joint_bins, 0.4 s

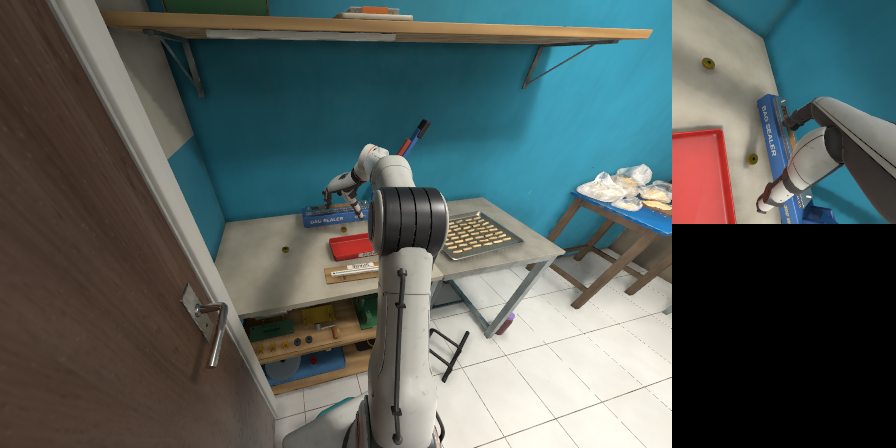R joints 25 25 79 18 56 -94, 737 -225 921, 15 -23 -96, 84 54 1, 136, tips 21 -16 175, 33 145 178, 9 149 178, -14 57 94, -31 55 84. Torso joints 341. Camera 22 121 1423, 74 -32 -59, -40 -92 0

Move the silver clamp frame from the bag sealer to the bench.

123 140 111 114 118 186 208 128 139 128 128 118 128 128 114 128 128 128 128 128 128 128 128
